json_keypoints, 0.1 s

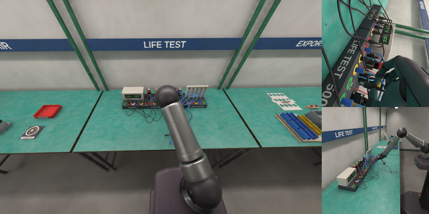R 715 110 104, 87 -8 -48, 13 99 7, 2, tips 20 34 106, 20 56 108, 7 45 63, -10 43 56, -22 42 50. Base. Camera 22 152 783, 67 -2 -74, -3 -100 0
{"arm": {"points": [610.5, 119.1, 161.2, 713.9, 98.9, 102.8, 716.7, 120.3, 104.4], "thumb": [19.9, 33.7, 106.3], "index": [19.8, 55.8, 108.5], "middle": [6.6, 44.9, 62.6], "ring": [-9.8, 42.6, 55.6], "little": [-21.9, 41.9, 50.5]}, "base": [0.0, 0.0, 0.000]}

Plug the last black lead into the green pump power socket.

{"arm": {"points": [633.5, 117.9, 146.7, 741.7, 103.3, 95.9, 743.3, 123.2, 97.4], "thumb": [19.7, 37.8, 103.4], "index": [20.5, 47.8, 104.2], "middle": [6.6, 44.9, 62.5], "ring": [-9.9, 42.8, 55.3], "little": [-21.5, 41.9, 50.5]}, "base": [-0.1, 0.0, 0.000]}
